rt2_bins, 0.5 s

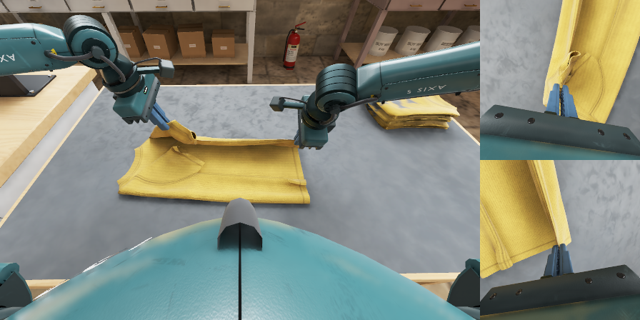R 469 -158 904, 35 0 -94, 93 -5 35, 2. L 478 190 953, 19 -21 -96, -98 6 -20, 5. Base. Head 0 52. Camera 104 0 1281, 62 0 -79, 0 -100 0

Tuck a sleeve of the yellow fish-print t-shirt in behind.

0 117 128 115 128 103 128 255 106 129 104 136 115 119 245 128 128 128 128 128
